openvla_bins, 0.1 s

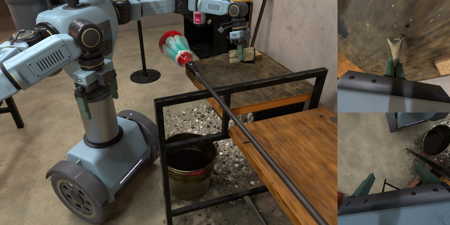R -197 -24 825, 6 83 56, 50 -51 70, 110. L 338 -257 1302, 16 93 32, 60 -35 72, 2. Camera 1230, -6 -83 -56

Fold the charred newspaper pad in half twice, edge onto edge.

128 128 128 128 128 128 255 128 130 127 107 109 122 0
